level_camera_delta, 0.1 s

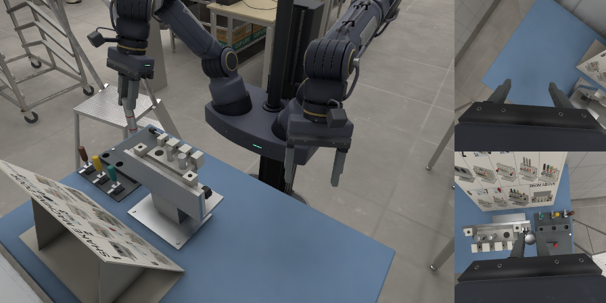R -243 412 653, -21 94 -27, -80 0 60, 21. L 168 443 431, -4 94 -34, -99 0 11, 80. Base. Camera 710, 0 66 75, 100 0 0

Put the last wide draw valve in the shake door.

R543491469500500500479 L500500500 B500500500
